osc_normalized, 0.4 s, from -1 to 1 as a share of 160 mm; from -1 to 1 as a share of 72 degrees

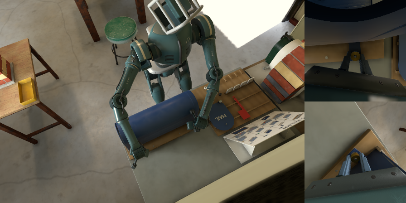R 470 -461 793, -29 1 -96, -53 -83 15, 27. L 473 -71 793, -29 0 -96, 30 95 -9, 26. Base. Camera 825 -420 2023, -47 13 -87, 42 90 -9

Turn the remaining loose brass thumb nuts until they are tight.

[0.000, 0.000, 0.000, 0.036, -0.003, 0.113, 0.38, -0.001, -0.002, -0.006, 0.032, 0.000, 0.112, 0.24, 0.000, 0.000, 0.000]
